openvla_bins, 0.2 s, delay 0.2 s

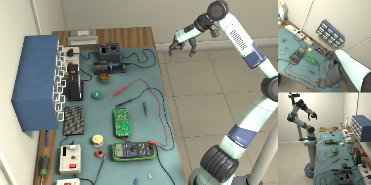R 177 -162 1422, -7 70 71, -99 1 -11, 46, tips 15 5 123, 15 89 123, 6 44 74, -10 40 67, -22 39 60. Camera 1372, 2 -70 -72

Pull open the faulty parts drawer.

92 124 138 128 124 137 105 128 133 130 128 123 129 128 128 126 128 129 127 128 129 127
